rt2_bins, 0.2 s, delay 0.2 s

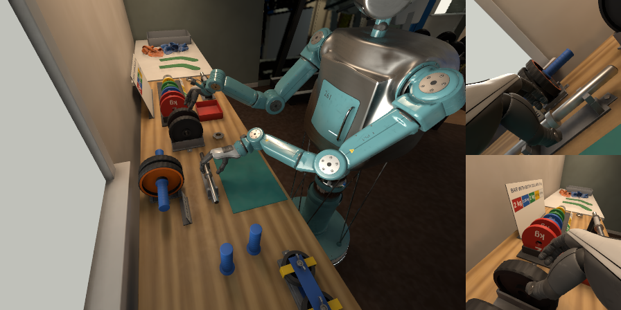R 624 -387 974, 57 1 -82, 1 -100 0, 46, tips 16 16 124, 21 77 126, 4 77 125. L 594 -40 863, 47 1 -88, -88 -1 -47, 51, tips 15 -13 125, 21 -79 126, 4 -78 126. Base. Camera 692 589 1479, -22 -73 -65, -96 29 0

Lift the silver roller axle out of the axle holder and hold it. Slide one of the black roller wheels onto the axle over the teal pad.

0 129 128 126 128 128 128 169 127 130 128 128 125 128 128 125 128 130 128 125 128 128 128 156 128 126 128 128 131 128 128 131 128 128 128 128
